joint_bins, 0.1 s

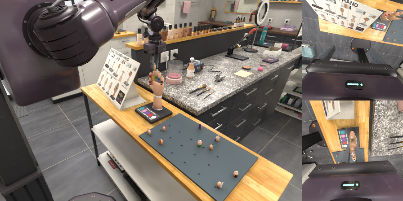R joints 111 -4 -123 60 -69 35 73, 578 7 1115, 0 0 -100, 99 -14 0, 16. L joints 154 40 -136 109 -79 43 143, 443 246 1278, 0 0 -100, 0 -100 0, 110. Torso joints 859. Base. Camera -81 -623 1437, 61 61 -51, 71 -71 1

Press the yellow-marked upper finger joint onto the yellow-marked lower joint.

127 128 128 128 129 127 128 0 128 128 128 128 128 128 128 255 128 128 128 128
